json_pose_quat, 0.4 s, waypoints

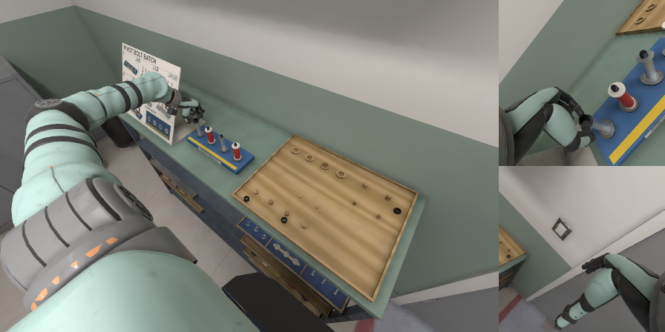R 405 -350 507, 0 0 -100, 100 0 0, 81, tips 13 -10 103, 18 89 104, 3 90 105. L 431 639 94, -1 0 -100, -100 9 1, 6, tips 15 -25 90, 15 -51 91, 5 -38 53. Base. Head 40 47. Camera 98 52 581, 45 44 -77, 64 -76 -6
{"right": {"position": [0.405, -0.350, 0.507], "rotation": [0.001, -0.707, -0.707, 0.001], "gripper": 0.081, "thumb": [0.013, -0.010, 0.103], "index": [0.018, 0.089, 0.104], "middle": [0.003, 0.090, 0.105]}, "left": {"position": [0.431, 0.639, 0.094], "rotation": [0.002, 0.674, -0.739, -0.005], "gripper": 0.006, "thumb": [0.015, -0.025, 0.090], "index": [0.015, -0.051, 0.091], "middle": [0.005, -0.038, 0.053]}, "base": [0.000, 0.000, 0.000], "head": [0.701, 0.819]}

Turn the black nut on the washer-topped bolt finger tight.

{"right": {"rotation": [0.002, -0.707, -0.707, 0.000]}, "left": {"position": [0.432, 0.638, 0.093], "rotation": [-0.001, 0.629, -0.777, 0.002], "gripper": 0.000, "thumb": [0.015, -0.032, 0.088], "index": [0.016, -0.046, 0.089], "middle": [0.005, -0.037, 0.054]}}
